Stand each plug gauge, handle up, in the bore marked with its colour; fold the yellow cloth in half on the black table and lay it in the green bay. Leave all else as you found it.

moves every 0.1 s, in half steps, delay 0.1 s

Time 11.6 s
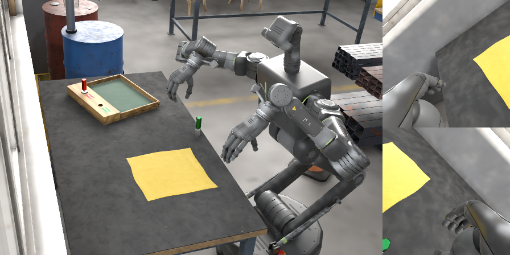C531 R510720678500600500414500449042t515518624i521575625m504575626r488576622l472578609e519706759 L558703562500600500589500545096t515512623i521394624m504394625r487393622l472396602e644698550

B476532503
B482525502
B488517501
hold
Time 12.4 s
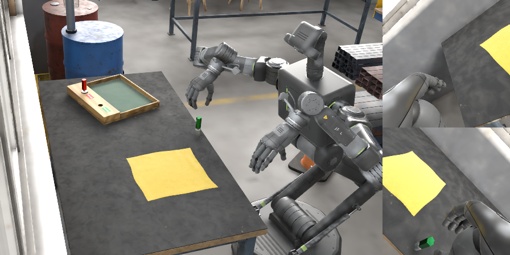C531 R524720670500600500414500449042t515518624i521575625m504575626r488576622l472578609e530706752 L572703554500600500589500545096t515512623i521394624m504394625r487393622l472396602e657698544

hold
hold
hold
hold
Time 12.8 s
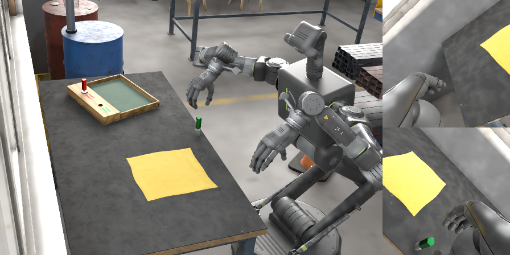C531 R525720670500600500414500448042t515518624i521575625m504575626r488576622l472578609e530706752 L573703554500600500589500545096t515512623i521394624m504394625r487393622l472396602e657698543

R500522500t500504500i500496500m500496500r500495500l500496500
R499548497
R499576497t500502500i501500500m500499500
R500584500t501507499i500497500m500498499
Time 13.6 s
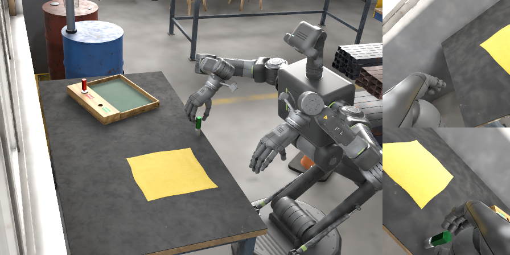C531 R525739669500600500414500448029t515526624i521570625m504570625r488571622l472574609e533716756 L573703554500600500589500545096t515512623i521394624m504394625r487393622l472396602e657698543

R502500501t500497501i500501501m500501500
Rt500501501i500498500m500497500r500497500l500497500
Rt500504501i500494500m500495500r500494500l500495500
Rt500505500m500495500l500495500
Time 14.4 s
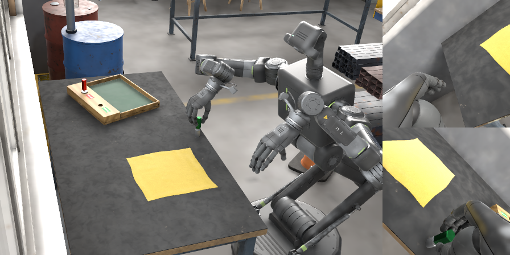C531 R525740669500600500414500448016t515531625i521561626m504562625r488560622l472564609e533716756 L573703554500600500589500545096t515512623i521394624m504394625r487393622l472396602e657698543

Rt500501500i500498500m500495500r500494500l500494500
Rt500505498i500496498m500499499l501494500
Rt501512496i499494497m500499498
Rt501517494i499492497m500498498
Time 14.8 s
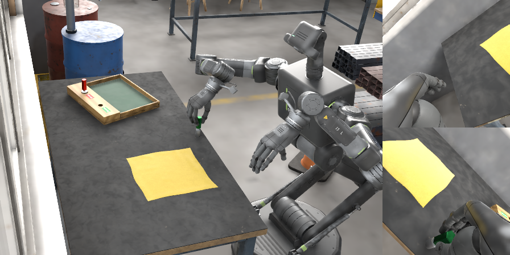C531 R525740669500600500414500448013t515531625i521559625m504561626r488555622l472558609e533716756 L573703554500600500589500545096t515512623i521394624m504394625r487393622l472396602e657698543

Rm500496498l500499500
R502494501i500491497m500495498
R501476503t501513496
R501456503i499490497m501494498
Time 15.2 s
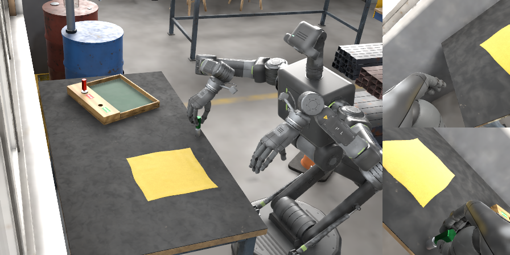C531 R525739669500600500414500448011t515534624i522559625m503562625r488554622l473556609e533715756 L573703554500600500589500545096t515512623i521394624m504394625r487393622l472396602e657698543

R502432501t501514496
R502420501t501515495
R502426501
R502444501
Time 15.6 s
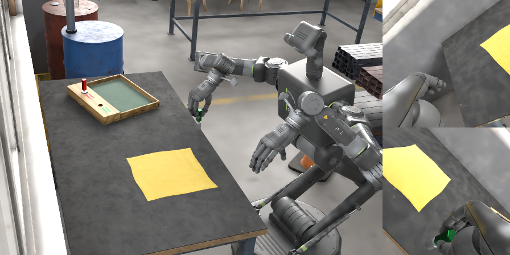C531 R525728669500600500414500448011t515534624i521558626m504561625r488554622l473556609e531709753 L573703554500600500589500545096t515512623i521394624m504394625r487393622l472396602e657698543

R502470501
hold
hold
hold
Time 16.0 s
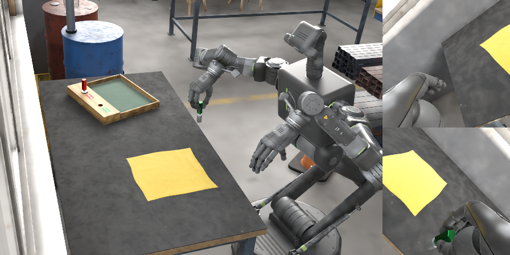C531 R525723669500600500414500448011t515534624i521559626m504561625r488554622l473556609e531707752 L573703554500600500589500545096t515512623i521394624m504394625r487393622l472396602e657698543

hold
B501499500
B507494500
B518484501
B531473501
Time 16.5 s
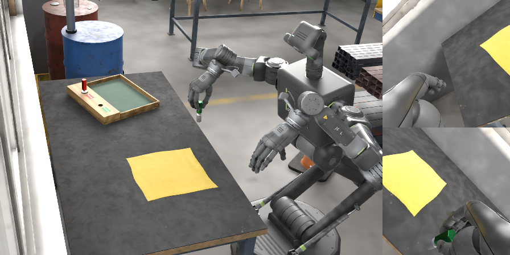C531 R522722669499600501414500448011t515534624i521559626m504561625r488554622l473556609e527708753 L571703554499600500589500546096t515512623i521394624m504394625r487393622l472396602e654698544

B539466501
B541465501
B535469501
B525478501
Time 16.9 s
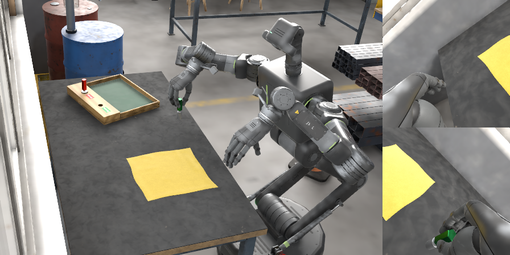C531 R499723675501600500414501448011t515534624i521559626m504561625r488554622l473556609e506708757 L548704560501600500589499546096t515512623i521394624m504394625r487393622l472396602e634698549

B512490501
hold
hold
Rm500493497
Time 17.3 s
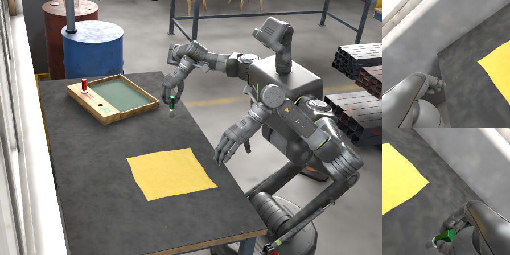C531 R498722675500600500415500448011t515534624i521559626m504561625r488554622l473556609e502707758 L547703560500600500589500546096t515512623i521394624m504394625r487393622l472396602e631698550

hold
L493500503
hold
hold
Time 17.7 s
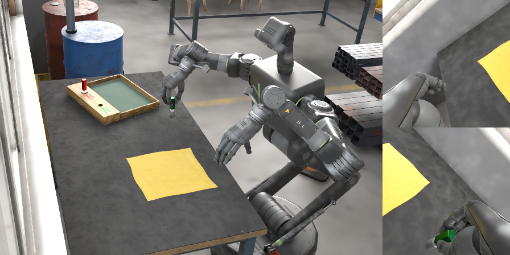C531 R497723675500600500415500448011t515534624i521559626m504561625r488554622l473556609e503708758 L546703560500600500589500546096t515512623i521394624m504394625r487393622l472396602e630698550

hold
hold
hold
R479496511500502500500
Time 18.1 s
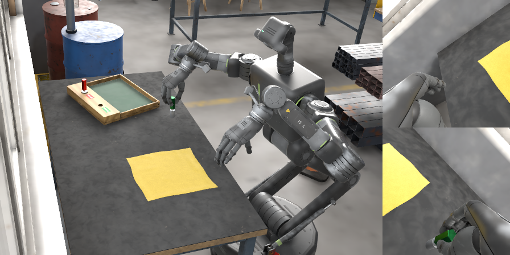C531 R497723675500600500415500448011t515534624i521559626m504561625r488554622l473556609e502707758 L546703560500600500589500546096t515512623i521394624m504394625r487393622l472396602e631698550

R455494519500504500500
R427492530499508502500
R410492536499510502500
R394492542499512502500
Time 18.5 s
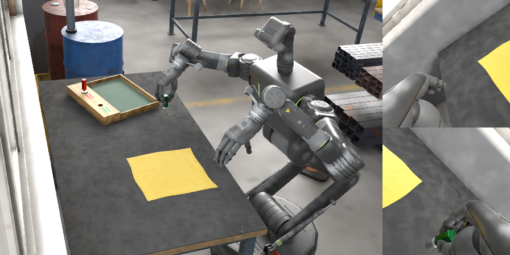C531 R485722680500600500412500452011t515534624i521559626m504561625r488554622l473556609e504708763 L546703560500600500589500546096t515512623i521394624m504394625r487393622l472396602e631698550

R388492544499512502500
R389490542498512503500
R388490544500512504500
R391490543500512504500
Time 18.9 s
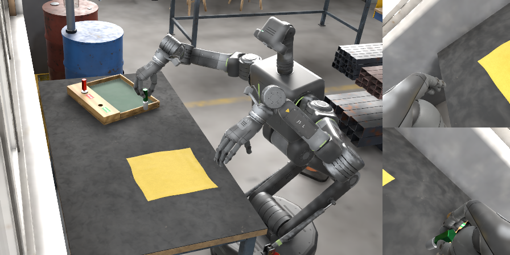C531 R464721688499600500409499459011t515534624i521559626m504561625r488554622l473556609e506708766 L546703560500600500589500546096t515512623i521394624m504394625r487393622l472396602e631698550

R391490543501510503500t502514496
R392490541498510503500
R391490543498512503500
R389490542498512503500
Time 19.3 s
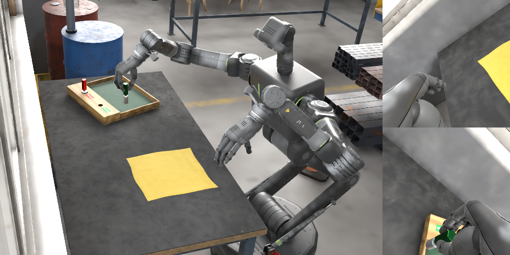C531 R443720696498600499406498465011t515534624i521558626m504561625r488554622l473556609e505707764 L546703560500600500589500546096t515512623i521394624m504394625r487393622l472396602e631698550

R392490541501512503500
R402494536501510503500
R417502531500508504500
R446516518500506504500
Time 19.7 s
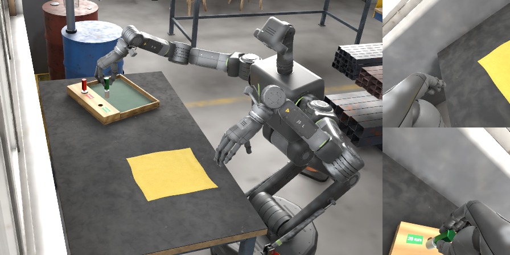C531 R423719703497600500404497472011t515534624i521558626m504561625r488554622l473556609e502705758 L546703560500600500589500546096t515512623i521394624m504394625r487393622l472396602e631698550

R474528508
R496522500
hold
hold
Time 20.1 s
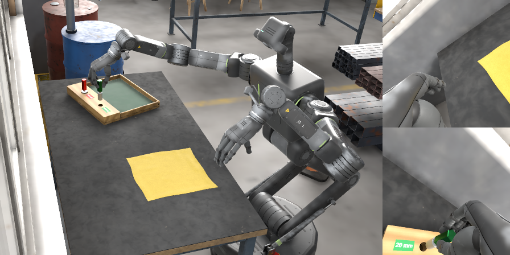C531 R420724705496600500404496473011t516534624i521558626m504561625r488554622l473556609e502706757 L546703560500600500589500546096t515512623i521394624m504394625r487393622l472396602e631698550

hold
R503498499
hold
hold
Rt500514495
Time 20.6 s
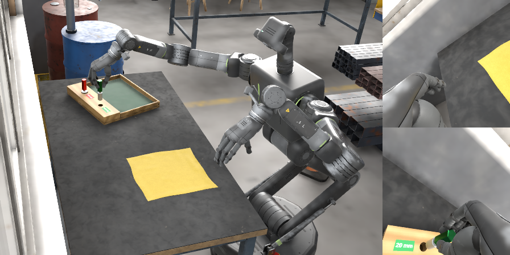C531 R420724704496600500404496473011t516534624i521558626m504561625r488554622l473556609e502706757 L546703560500600500589500546096t515512623i521394624m504394625r487393622l472396602e631698550

R502498501
R503512499
R506526499
R507530497
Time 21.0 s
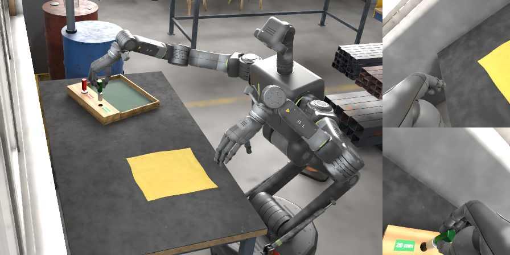C531 R420727704496600500404496473011t515534624i521558626m504561625r488554622l473556609e502707758 L546703560500600500589500546096t515512623i521394624m504394625r487393622l472396602e631698550

R504524498
R503518499
R502518501
hold
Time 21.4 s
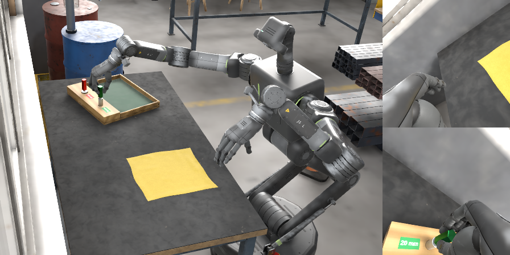C531 R420731704496600500404496473011t515534624i521558626m504561625r488554622l473556609e503710759 L546703560500600500589500546096t515512623i521394624m504394625r487393622l472396602e631698550

hold
hold
R504508500t501518494i500489496m501492496
R502518501t503527489i499484493m501489495
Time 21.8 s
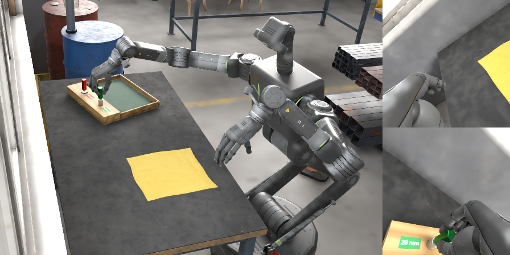C531 R420732704496600500404496473011t515534624i521558626m504561625r488554622l473556609e503710759 L546703560500600500589500546096t515512623i521394624m504394625r487393622l472396602e631698550

R502526501t503528488i499483493
R502522501t502522492i499487495m500491496r500499500
R503514499t500507498i500496499m500497499r500499500
Rt500499500i500501500m500501500r500501500l500501500
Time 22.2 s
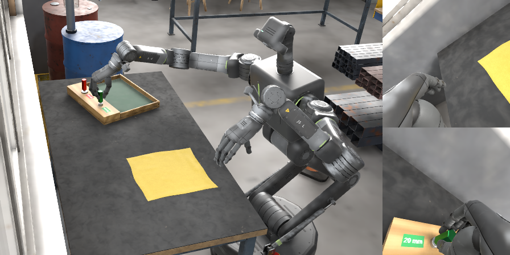C531 R420737704496600500404496473011t515534624i521558626m503562625r488554622l473556609e504712760 L546703560500600500589500546096t515512623i521394624m504394625r487393622l472396602e631698550

Rt500498500i500502500m501501500r500502500l500502500
R502496501t500498500i500502500m500502500r500503500l500503500
R502494501t500498500i500502500m500502500r500504500l500503500
R502490501t500495500i500507500m500505500r500508500l500507500
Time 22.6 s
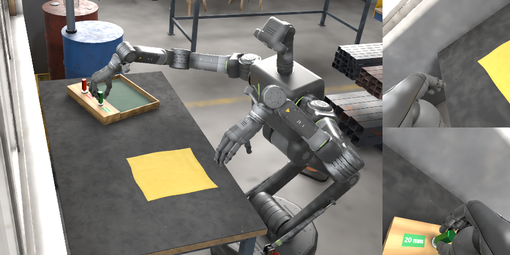C531 R420737704496600500404496473016t515531624i522560626m504564625r488557622l472559609e503712760 L546703560500600500589500546096t515512623i521394624m504394625r487393622l472396602e631698550

R502472501t500490500i500512500m500510500r500516500l500514500
R506450499t500499500i500503500m500501500r500506500l500506500
R518430485t500496500i500504500m500504500r500507500l500507500
R539426468500498500500t500492500i499507500m500508500r500508500l500509500
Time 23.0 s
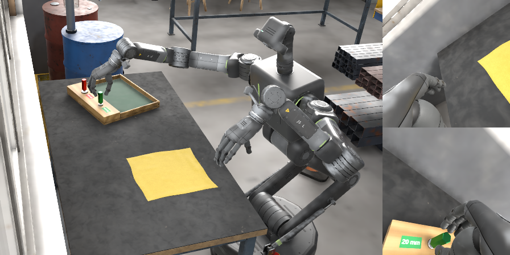C531 R422728702496600499404496473030t515525624i521569626m504571626r488570622l472571610e503709759 L546703560500600500589500546096t515512623i521394624m504394625r487393622l472396602e631698550

R564448446501494498500t500486500i499514500m500514500r500514500l501512500
R581476430501494498500t500487500i500512500m500511500r500512500l500512500
R592496420499492497500
R595500418499494497500
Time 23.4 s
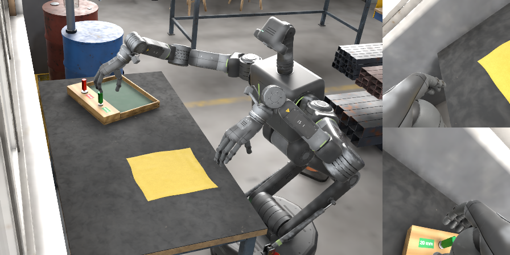C531 R437723689496600499405496469058t515511624i521583626m504583626r487583622l472585610e502707757 L546703560500600500589500546096t515512623i521394624m504394625r487393622l472396602e631698550

R594498420499492497500
R594498417501492498500
R593498419501492498500
R593498419501494498500 L500498504t500498501i500502501m500503500r500503500l500502501
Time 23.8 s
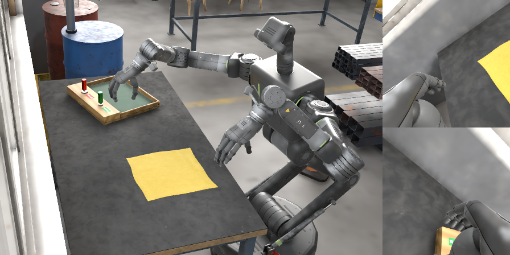C531 R452723675497600500406497465058t515510624i521583626m504584626r487584622l472585610e501708752 L546703560500600500589500546096t515512623i521394624m504394625r487393622l472396602e631698550

R593496421499494497500 L488508516500502500500t500492501i500508501m500508500r500509500l500506503
R594496420499494497500e488504439 L472520530500504500500t500489501i500511501m500512500r500512500l500508504
R592498420499492497500 L450536547500506500500t500488500i500512500m500512500r500512500
R592500420501492498500 L435544559500506500500t500488500i500511500m500512500r500512500l500505502
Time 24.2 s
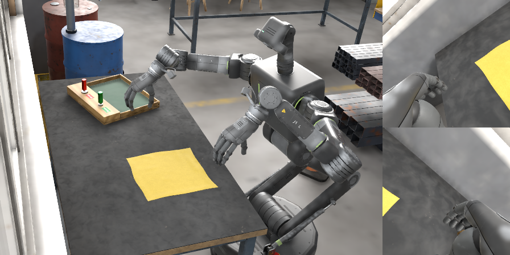C531 R472723657498600500408498460058t515510624i521583626m504584626r487584622l472585610e499708741 L540708566500600500590500544076t515499624i521409625m504408625r488408622l472404606e626699550

R592498420501492498500 L426550570500508500500t500495500i500501500m500502500r500506500l501506503
R593498421501494498500 L426552574499508502500t500490500i500505500m500503500r500506500l501509503
R590496424499494497500e501476426 L428550571499508502500t500497500i500502500m500502500r500502500e428512514
R584498429499494497500e505460435 L433548567499508502500t500497500i500504500m500505500r500503500
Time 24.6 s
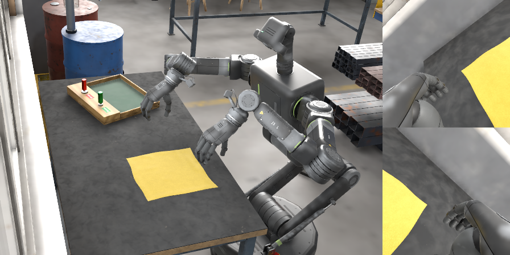C531 R487723644499600500410500457058t515510624i521583626m504584626r487584622l472585610e498705727 L527717578500600500592500539063t515490624i521413626m504412625r488414622l473413609e613702552

R565496444498494499500e506456452 L447536552500506500500t500498500i500501500m500501500
R549498459e506470464 L462526538500506500500t500485499i500507500m500503500
R527498479 L480512521t499500500i500501500
Lt500504500i500501500
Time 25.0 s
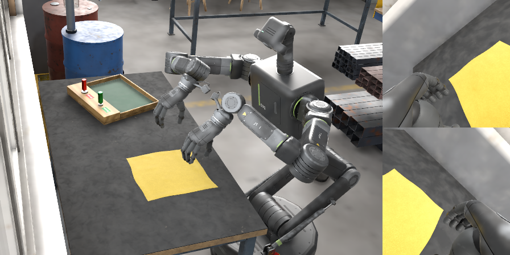C531 R497723634500600500411500455059t515510624i521583626m504584626r487584622l472585610e499699719 L519723585501600500593499536054t515485624i521417626m504416625r488416622l473413610e604703555

Lm500501500
hold
Lt500501500
hold
hold
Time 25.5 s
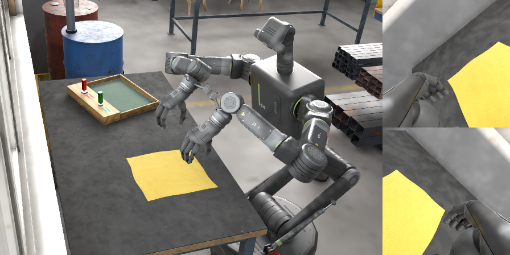C531 R497723635500600500411500455059t515510624i521583626m504584626r487584622l472585610e499699719 L519723585500600500593500536058t515490624i521417626m504416625r488416622l473413610e604703555

R500498504 L502496504
L502494504
hold
hold
hold
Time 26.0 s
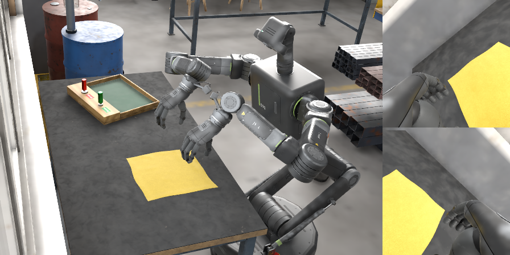C531 R497723635500600500411500455059t515510624i521583626m504584626r487584622l472585610e499699719 L519723586500600500593500536058t515490624i521417626m504416625r488416622l473413610e604703555

R494520499502500501500 L494520499
R486544496 L484544495497500501500
R476576492503502499500 L471578489497502501500
R469590490502504501500 L463594487496504500500
R469600490503504502500 L461604483496504500500
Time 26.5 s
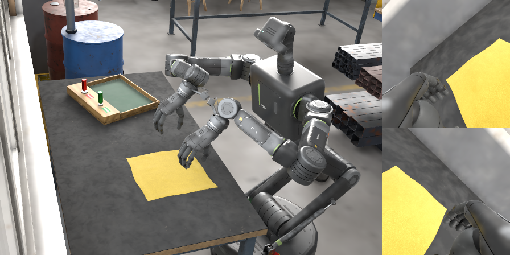C531 R493735633500600501410500456059t515510624i521583626m504584626r487584622l472585610e499705719 L514735584500600499594500535058t515490624i521417626m504416625r488416622l473414610e603709555

R470596491502504504500 L465598485
R478578494 L474576489497502501500
R486556496502502501500 L483556494497502501500e495520504
R493538500 L491538499
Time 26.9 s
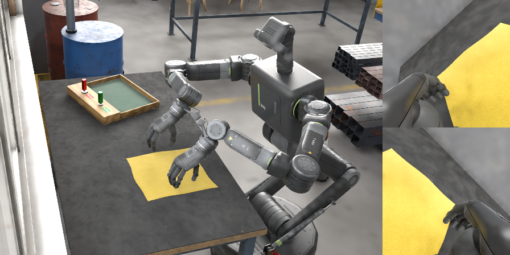C531 R488751632498600503410500457059t515510624i521583626m504584626r487584622l472585610e499712719 L509751581501600497594500533058t515490624i521417626m504416625r488416622l473414610e602716556

R499528502 L497528501
R501516503 L501516503
hold
hold
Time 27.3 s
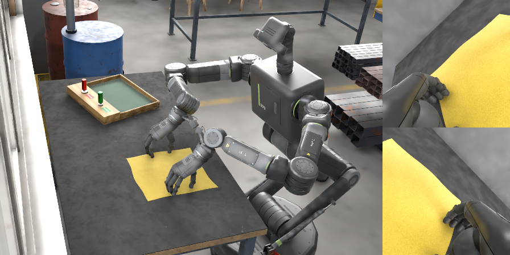C531 R488755632498600503410500457058t515510624i521583626m504584625r487584622l472585610e499714719 L508755581500600496594501533058t515490624i521417626m504416625r488416622l473414610e602717556

R500500500500500500500
Rm501499500
Rt500506500i500495500m500495500r500495500l500497500 Lt500495500i500505500m500505500r500505500l500503500
hold
Rm500495500r500495500l500497499 Lm500505500r500505500l500503499
